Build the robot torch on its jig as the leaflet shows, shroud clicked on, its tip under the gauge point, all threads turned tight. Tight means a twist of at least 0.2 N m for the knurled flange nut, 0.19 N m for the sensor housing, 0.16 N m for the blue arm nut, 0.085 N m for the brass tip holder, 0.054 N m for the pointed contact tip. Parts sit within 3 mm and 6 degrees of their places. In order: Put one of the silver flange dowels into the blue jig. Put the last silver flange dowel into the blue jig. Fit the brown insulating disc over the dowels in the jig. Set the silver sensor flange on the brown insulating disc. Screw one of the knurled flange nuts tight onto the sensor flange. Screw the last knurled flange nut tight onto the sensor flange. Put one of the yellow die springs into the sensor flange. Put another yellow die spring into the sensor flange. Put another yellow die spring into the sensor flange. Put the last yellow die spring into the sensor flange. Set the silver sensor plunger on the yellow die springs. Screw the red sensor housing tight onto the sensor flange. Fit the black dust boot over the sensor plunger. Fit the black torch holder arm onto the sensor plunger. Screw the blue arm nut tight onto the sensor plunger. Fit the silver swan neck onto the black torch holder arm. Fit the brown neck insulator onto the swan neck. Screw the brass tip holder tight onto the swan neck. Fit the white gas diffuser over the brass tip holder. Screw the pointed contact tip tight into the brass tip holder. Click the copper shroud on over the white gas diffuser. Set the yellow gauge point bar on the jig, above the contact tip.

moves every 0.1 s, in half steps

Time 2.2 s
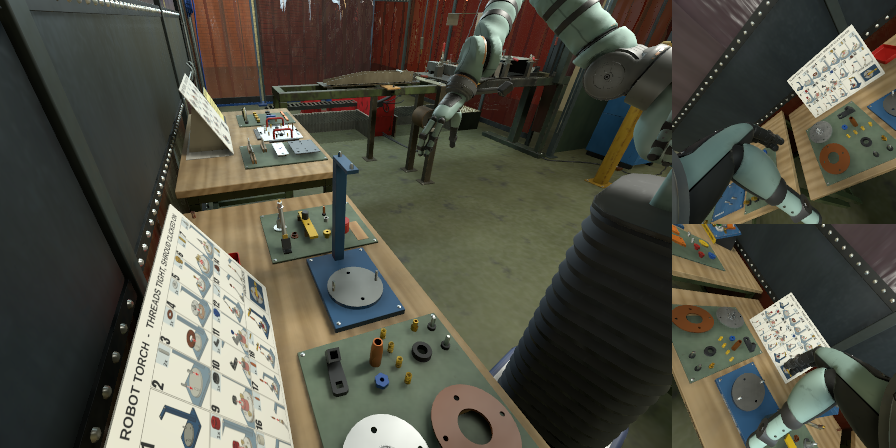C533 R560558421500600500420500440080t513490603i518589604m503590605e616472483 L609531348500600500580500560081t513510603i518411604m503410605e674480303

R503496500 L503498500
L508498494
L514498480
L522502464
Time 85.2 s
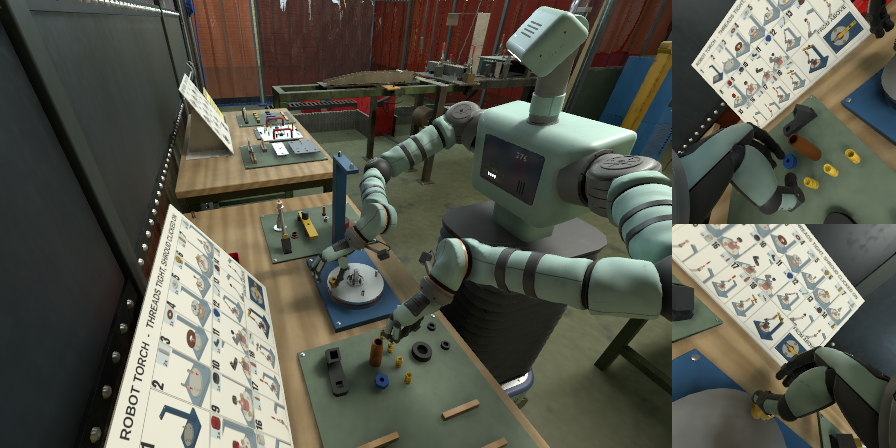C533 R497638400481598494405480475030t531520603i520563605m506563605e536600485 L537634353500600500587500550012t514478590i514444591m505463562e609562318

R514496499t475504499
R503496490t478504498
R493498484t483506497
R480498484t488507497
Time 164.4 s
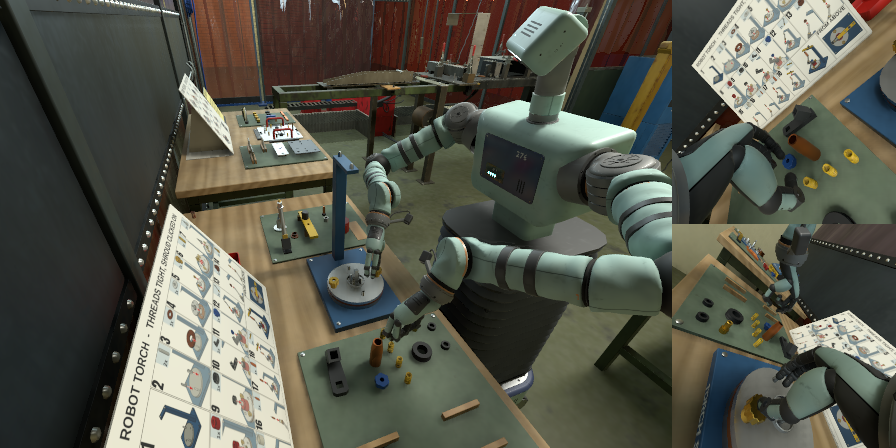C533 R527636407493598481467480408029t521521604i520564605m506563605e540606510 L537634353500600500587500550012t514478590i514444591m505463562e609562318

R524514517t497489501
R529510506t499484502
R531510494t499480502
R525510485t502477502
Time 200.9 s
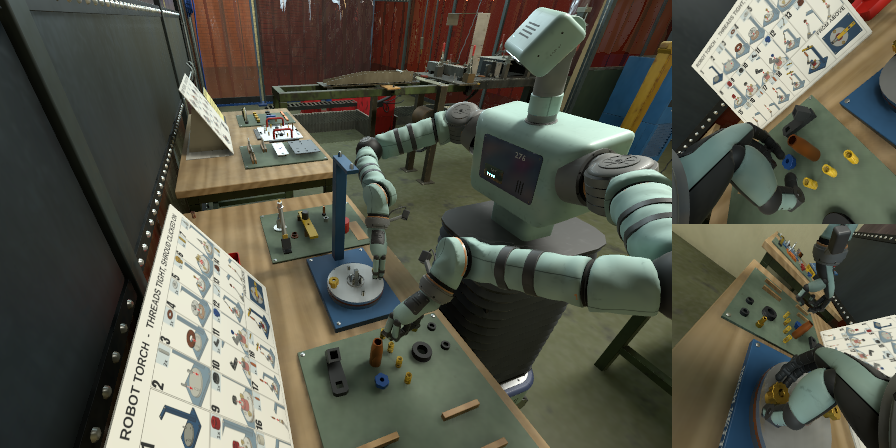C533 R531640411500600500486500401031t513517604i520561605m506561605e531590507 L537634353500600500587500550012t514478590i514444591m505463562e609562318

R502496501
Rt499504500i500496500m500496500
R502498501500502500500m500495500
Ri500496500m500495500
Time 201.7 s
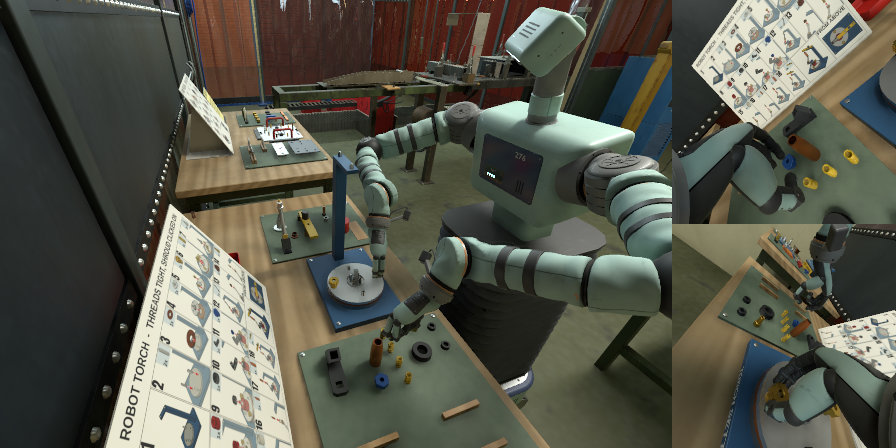C533 R531640411501600500482500402020t513522604i520554605m506556605e531591507 L537633353500600500587500550012t514478590i514444591m505463562e609562318

R503498503500532500500t500498500i500495500
R503498503500546500500t501507499i499497499m499494499
R500498503500550500500t502517495i498493497m499489496
R500496503502552501500t503527490i497488495m499485494
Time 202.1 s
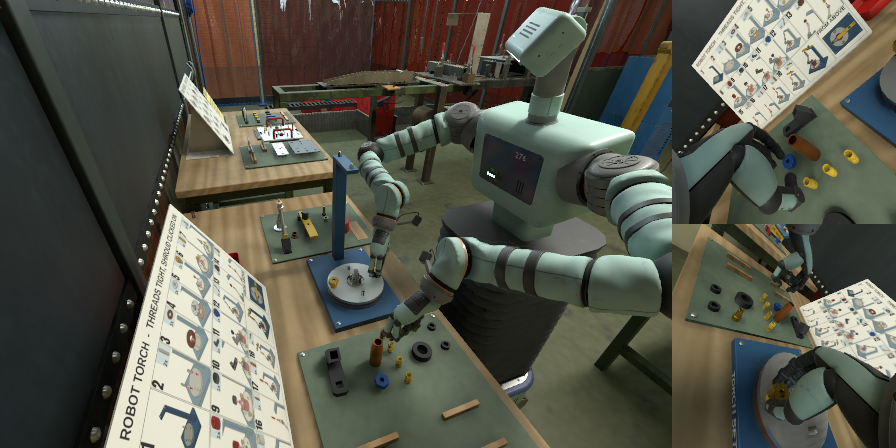C533 R531640410501600500450501414017t513525604i520552605m505556605e532594505 L537634353500600500587500550012t514478590i514444591m505463562e609562318

R500496503502552501500t503527488i498486494m499484493
R500496503500552500500t502527488i498485494m499483493
R500496503500552500500
R502496504502552501500e505512463
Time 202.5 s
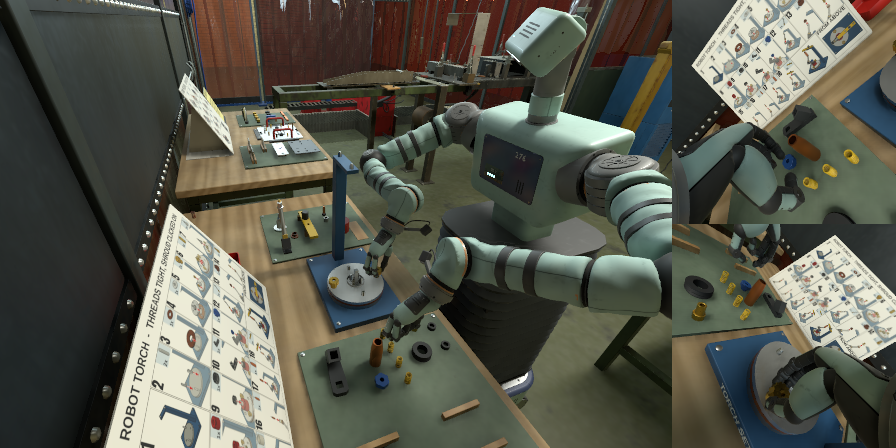C533 R531640410501600500420501440015t514526604i521552605m505556605e534598499 L537634353500600500587500550012t514478590i514444591m505463562e609562318

R502496504502552501500
R502496504500552500500
R502496504500552500500
R502496504502544501500
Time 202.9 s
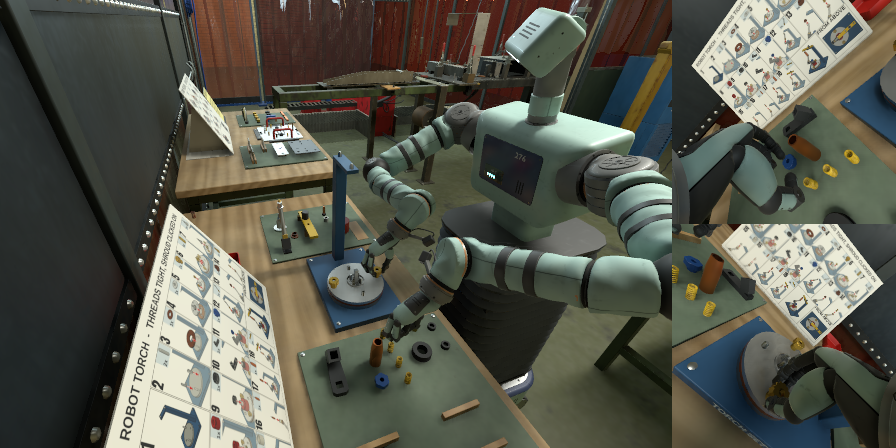C533 R531640410501600500404501472015t515526604i521552605m505555606e536602490 L537634353500600500587500550012t514478590i514444591m505463562e609562318

R503496505502522501500t500526488
R503496505500506500500
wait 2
R502496504500500500500
Rt499526489i497486495
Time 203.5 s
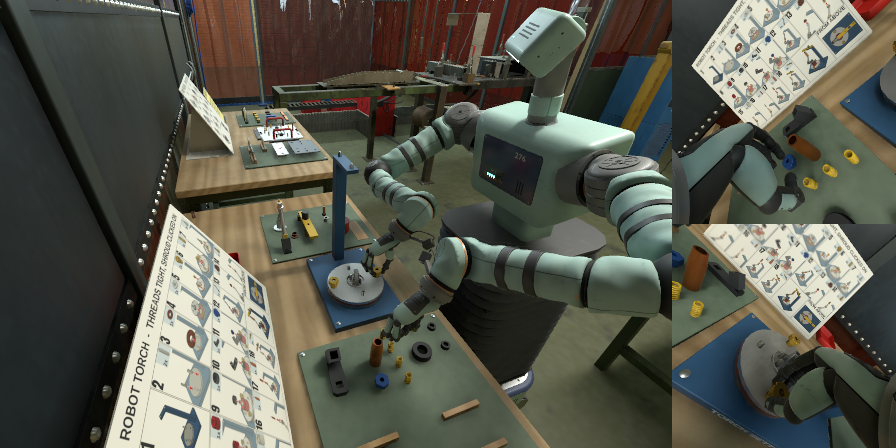C533 R531640410500600500402500482015t514526604i521552605m505555606e537603487 L537634353500600500587500550012t514478590i514444591m505463562e609562318

hold
hold
R503496505501496498500t499519493i498490497m500488495
R502496507500494497500t500506498i500497499m500496499
R502496507500490497500t500499500i500501500m500501500
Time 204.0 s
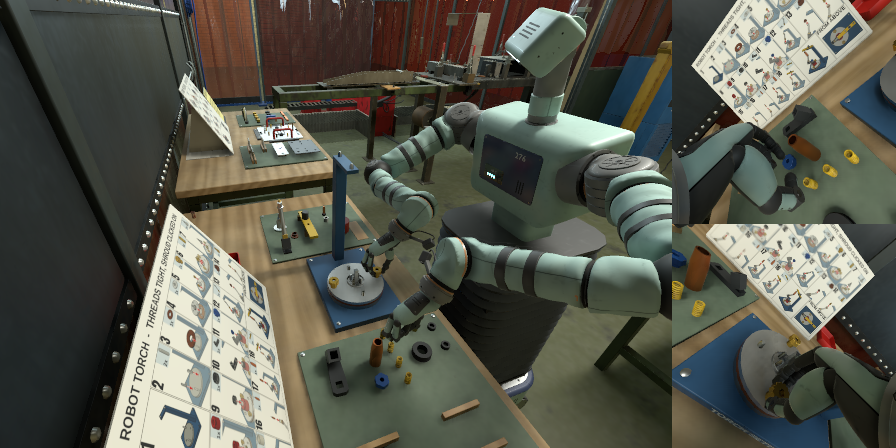C533 R531640410500600500402500480016t514525604i521552605m506556606e537603488 L537634353500600500587500550012t514478590i514444591m505463562e609562318

R501498506500482500500t500499500i500501500
R501498506500450500500t499498500i500501500m500502500
R502498504500414497500t499498500i500502500m500503500
R502498504498398499500t499494500i500506500m500506500
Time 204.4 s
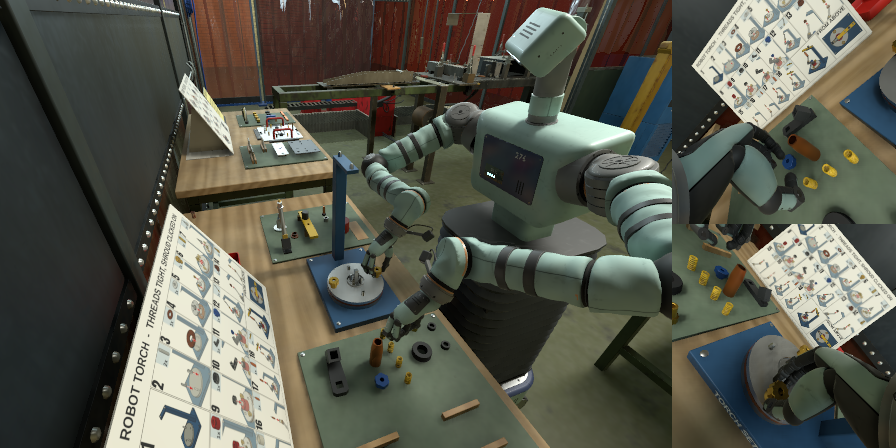C533 R531640411501600501416501446022t515522604i521556606m505558606e534599497 L537633353500600500587500550012t514478590i514444591m505463562e609562318

R502496504498394499500t498494500i499506499m500503499
R502496501498394499500t498496500i499506499
R500496500496402499500i499502500
R500494500496440499500
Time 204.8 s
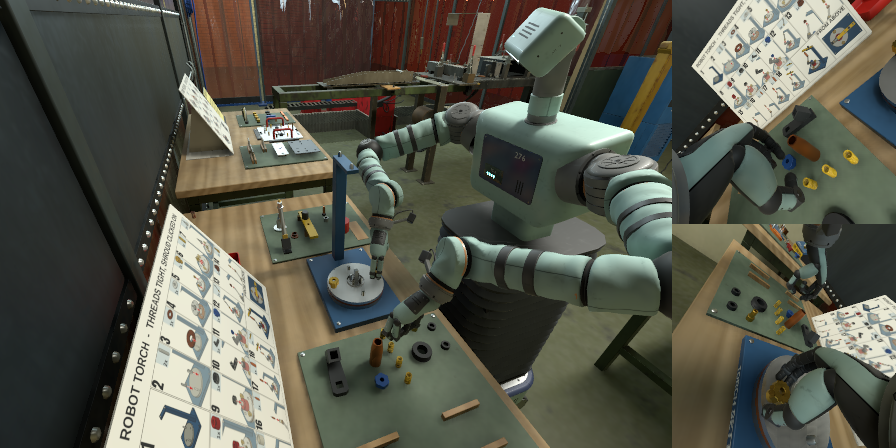C533 R531641411500600502478502402032t513517604i520562605m505561605e531591506 L537633353500600500587500550012t514478590i514444591m505463562e609562318

R499492502496480499500
Ri500499500
R502496501
Rt500503500i500497500m500498500
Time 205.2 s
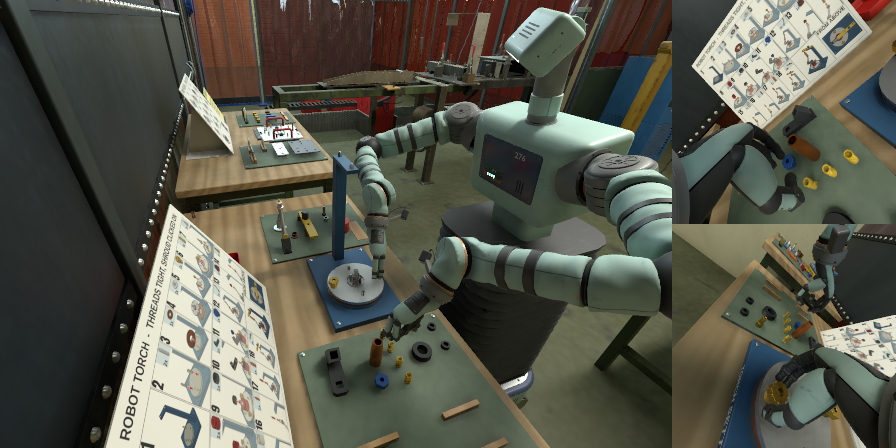C533 R531640411500600500487500401031t513517604i520561605m505561605e531590507 L537633353500600500587500550012t514478590i514444591m505463562e609562318

Rt500505500i500495500m500496500
R502498501500504500500i500495500m500496500
Rt500504500i500495500m500496500
R502496501500504500500t500503500i500495500m500496500
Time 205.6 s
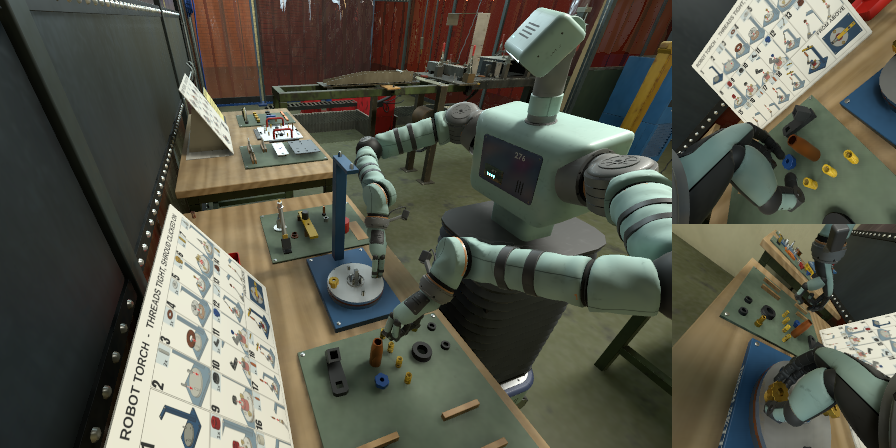C533 R531640411501600500485500401022t513522604i520556605m505557605e531590507 L537633353500600500587500550012t514478590i514444591m505463562e609562318

R502496501500506500500t500503500i500497500m500496500
R502498501500508500500t499500500i500498500m501500500
R503498503500524500500t501511497i499494498m500496498
R503498503500542500500t503523492i498488496m499491496
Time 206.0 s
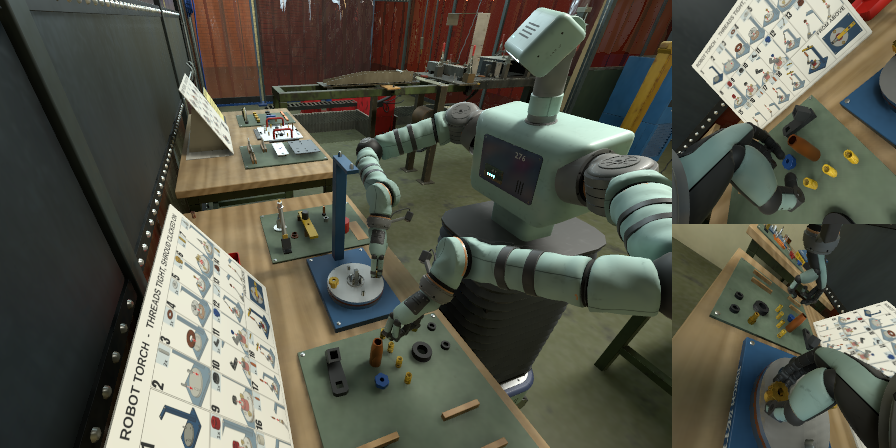C533 R531640411501600500475500403020t512522604i520555606m506556605e531591507 L537633353500600500587500550012t514478590i514444591m505463562e609562318

R502496501500550500500t504529488i498485494m499486494
R502496501500552500500i498485494
R502496501502552501500t505528488i497483494m499486494
R502496501502552501500i497484494
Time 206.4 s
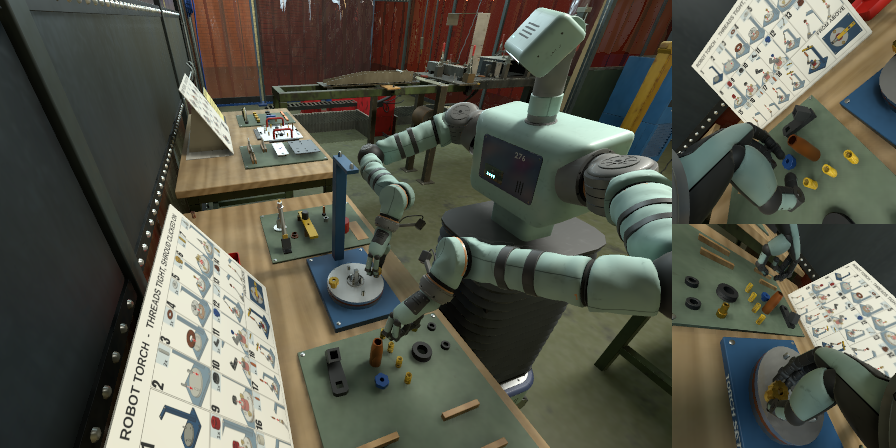C533 R531640411501600500440501420017t511525604i521554605m505554605e532595503 L537633353500600500587500550012t514478590i514444591m505463562e609562318

R502496501499552502500
R502496501500552500500e505512463
R502496501502552501500
R502496501502552501500
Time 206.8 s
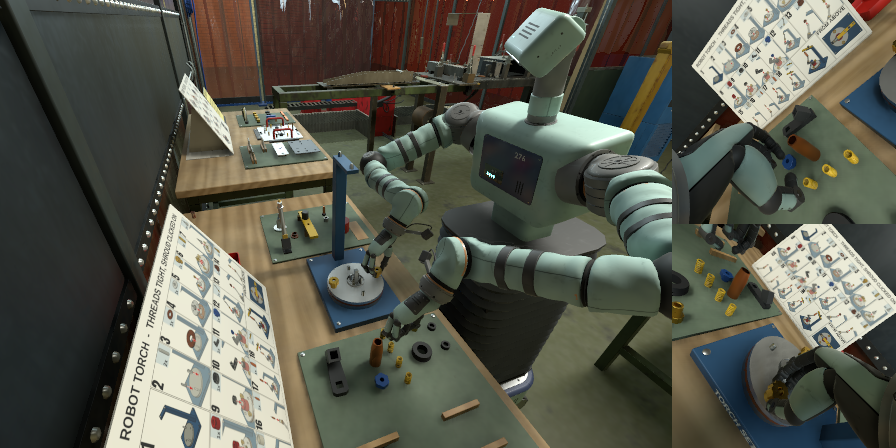C533 R531640411501600500413501450016t512525604i521554605m504553604e534599496 L537634353500600500587500550012t514478590i514444591m505463562e609562318

R502496501500552500500
R502496501500548500500
R502496501502530501500
hold
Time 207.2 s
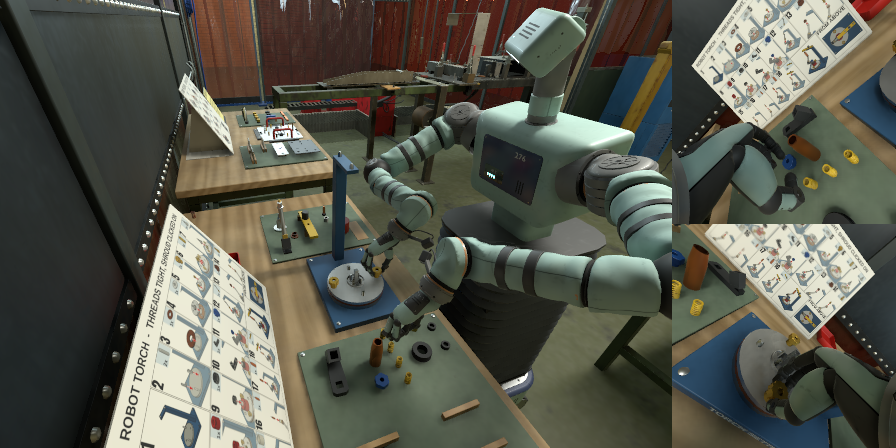C533 R531640411501600500402501481016t512524604i521554605m504553604e537602488 L537633353500600500587500550012t514478590i514444591m505463562e609562318

hold
hold
R502496501500498500500t503515496i498491498m501494498
R502496501500494500500t499500500i500499500m500499500
R502496501500492500500t500499500i500501500m500501500
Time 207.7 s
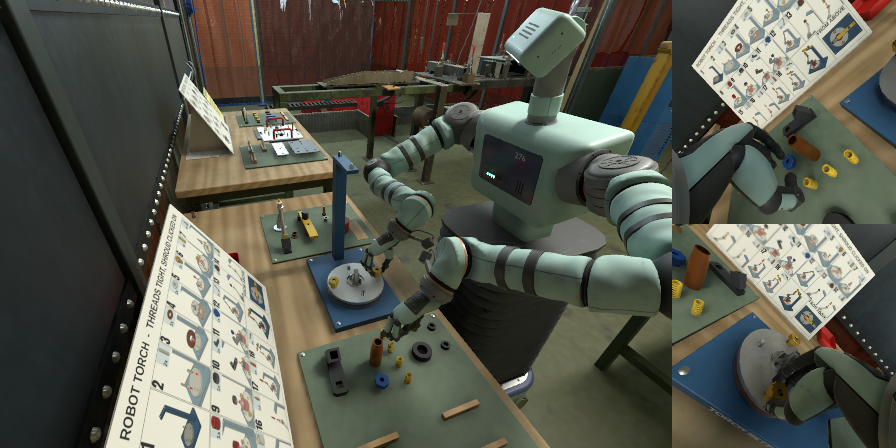C533 R531640411500600500402500479018t512523604i521554606m504554605e536602488 L537633353500600500587500550012t514478590i514444591m505463562e609562318

R503496503500484500500t500499500i500502500m499502500
R503498503498450499500t500499499i500502499m500502499
R503498503498414499500t500498500i500502500m500502500
R502496504498398499500t500495500i500506500m501506500
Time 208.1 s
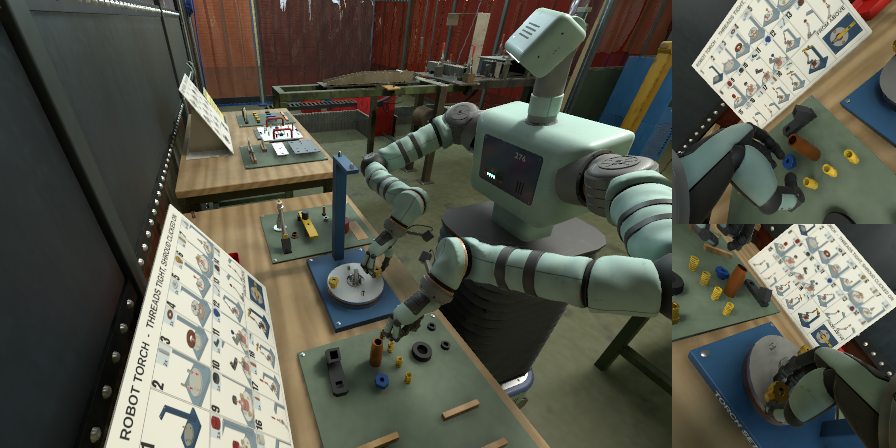C533 R531640411501600501416501445022t512521604i521557605m504557605e534599497 L537634353500600500587500550012t514478590i514444591m505463562e609562318

R500496503498396499500i499505500m501507500e482456563
R502496501498396499500t501497500i499503500m501505500
R502496501497404497500m501501501
R499494502496442499500
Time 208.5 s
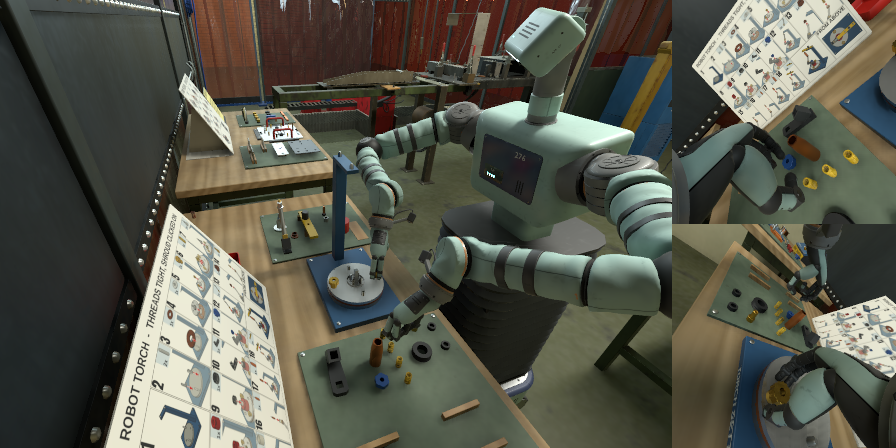C533 R531640411500600502479502402032t513518604i520561605m505563605e530589506 L537633353500600500587500550012t514478590i514444591m505463562e609562318

R497494500496480499500
Rm500499500
hold
Rt500502501i500497500m500496500
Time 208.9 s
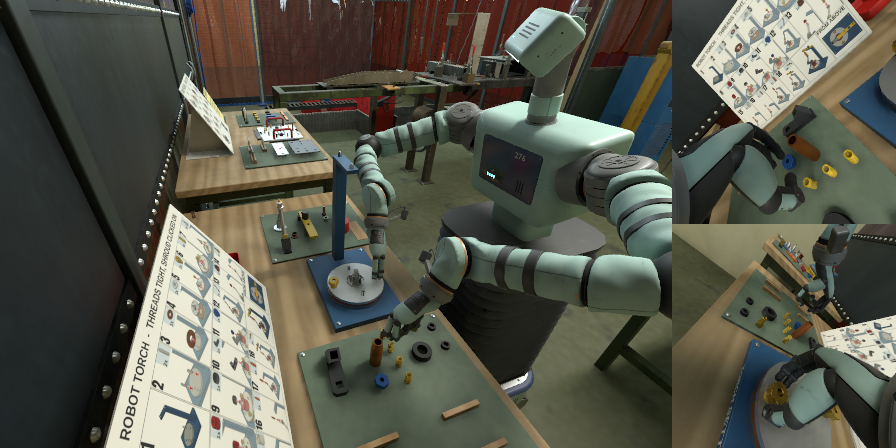C533 R531640411501600500487500401031t513517604i520561605m505561606e530589507 L537633353500600500587500550012t514478590i514444591m505463562e609562318

R503498503500502500500t500504501i500494500m500494500
R502498501500504500500t500504500
R502496501500504500500t500506500i500494500m500494500
R502496501500504500500t500506500i500494500m500494500
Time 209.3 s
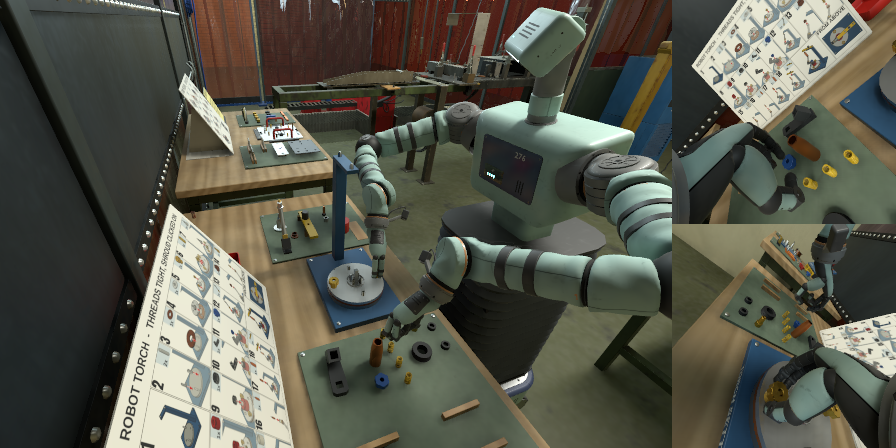C533 R531640411501600500485500401022t513521605i520555606m505556606e530589507 L537633353500600500587500550012t514478590i514444591m505463562e609562318

R502496501500506500500i500494500m500499499
R503498503500508500500t500506498i499496499m500496498
R502498504502524501500t502518494i498492497m500490495
R500498503502544501500t503528488i497487494m499484493
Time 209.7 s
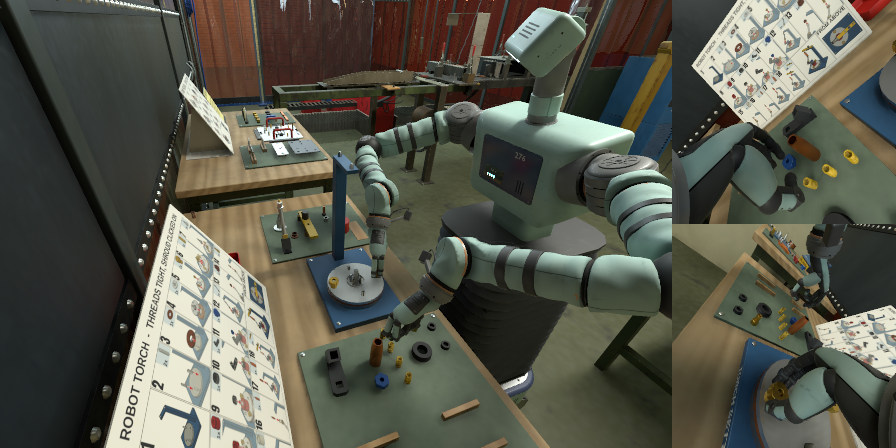C533 R531640411501600500475501403018t513524605i520554606m506556606e530590507 L537633353500600500587500550012t514478590i514444591m505463562e609562318

R502496501500552500500t503526489
R502496501500552500500t503526488i498486494
R500496503500552500500t503527488i498485495m500484493
R500496503500552500500
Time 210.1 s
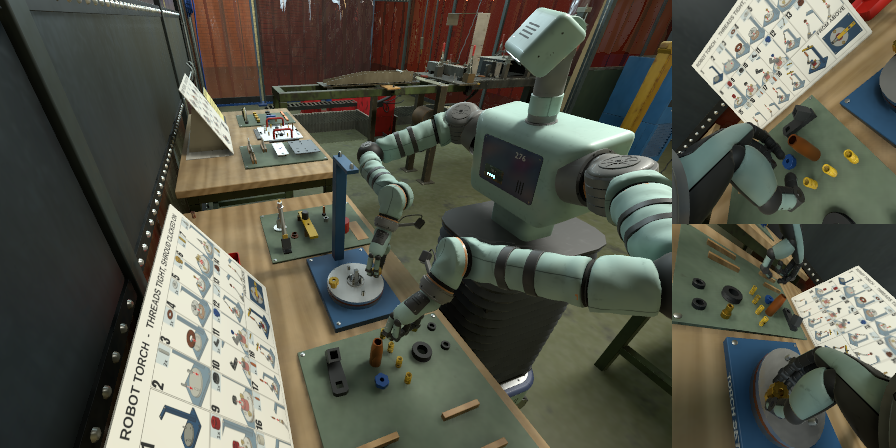C533 R531640411501600500439501421016t514525604i520553605m505555605e532594503 L537633353500600500587500550012t514478590i514444591m505463562e609562318

R502496501500552500500
R503496503502552501500
R502496504502552501500
R502496504500552500500
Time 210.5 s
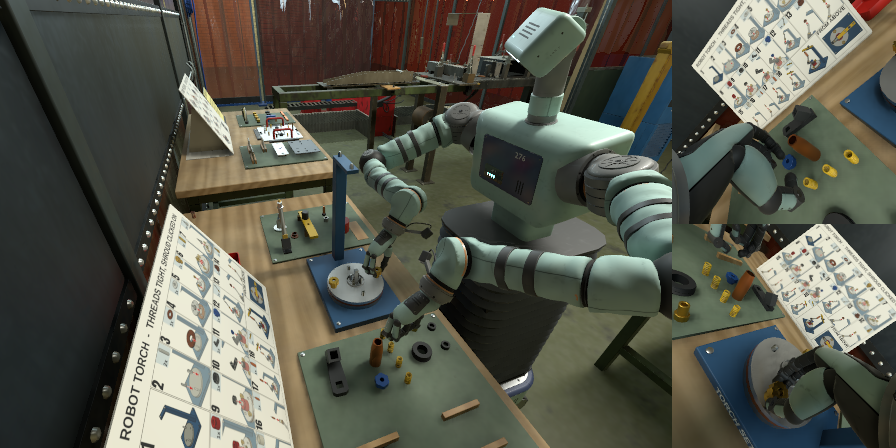C533 R531640411501600500413501451016t514525604i520553606m506555606e534598496 L537634353500600500587500550012t514478590i514444591m505463562e609562318

R503496503500552500500
R503496503502548501500
R503496503502528501500
R503496503500508500500
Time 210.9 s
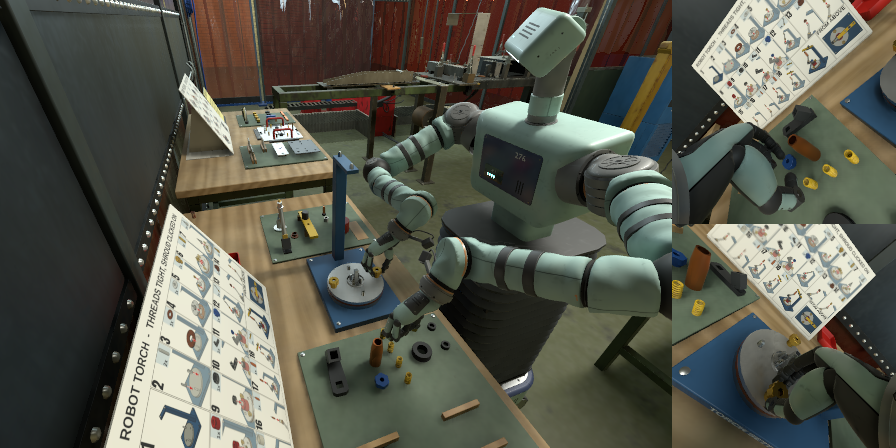C533 R531640410500600500402500481016t514525604i520553606m506555606e536601488 L537634353500600500587500550012t514478590i514444591m505463562e609562318

hold
R502496504500500500500
hold
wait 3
R502496504500498500500t501515496i499493498m499492497
